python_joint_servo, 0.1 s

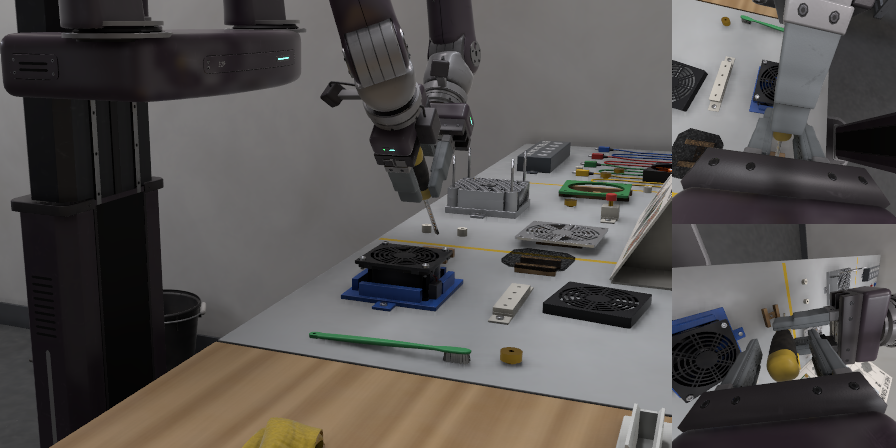R joints -10 14 76 71 81 44 -63, 373 24 964, 0 70 -72, -1 72 70, 66. L joints 1 29 54 89 81 43 10, 371 48 942, 1 -67 -74, -100 0 -1, 29. Torso joints 827. Base. Camera 731 -1068 1163, -39 89 -23, 92 40 0
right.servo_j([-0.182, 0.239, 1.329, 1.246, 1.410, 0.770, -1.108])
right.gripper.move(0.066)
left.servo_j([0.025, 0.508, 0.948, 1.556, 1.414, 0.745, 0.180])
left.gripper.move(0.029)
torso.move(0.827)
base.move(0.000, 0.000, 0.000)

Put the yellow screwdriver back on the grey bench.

right.servo_j([-0.107, 0.161, 1.302, 1.327, 1.323, 0.799, -1.083])
left.servo_j([0.025, 0.507, 0.948, 1.557, 1.414, 0.745, 0.179])
left.gripper.move(0.019)
